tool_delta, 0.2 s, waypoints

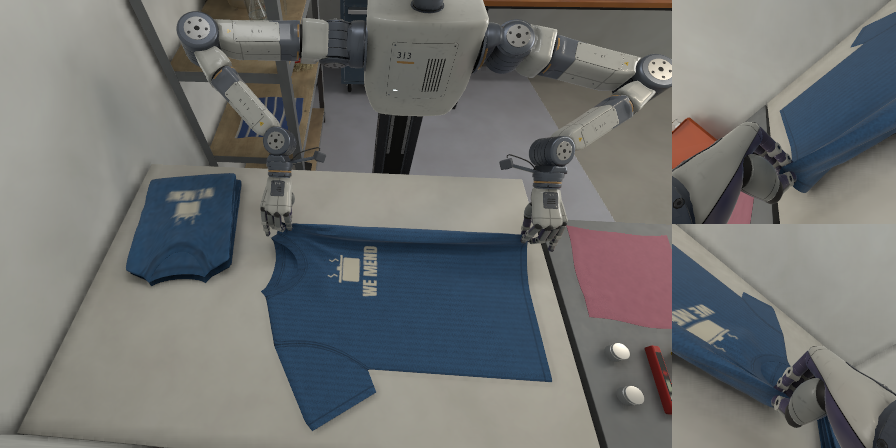R -149 758 480, -1 98 -21, -8 -21 -98, 0, tips 16 33 123, 21 47 125, 3 47 125, -12 47 122, -28 85 110. L 474 757 433, -1 98 -21, 7 21 97, 0, tips 16 -32 123, 21 -47 125, 4 -44 124, -12 -47 122, -28 -86 110. Base. Camera 1641, -2 84 54, 100 2 0

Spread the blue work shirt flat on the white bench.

R500481509498500500500t504537481i497478489m503489494l500500500 L500518509501500500500t504465483i497521489m502508495r500500500l500499500 B500500500
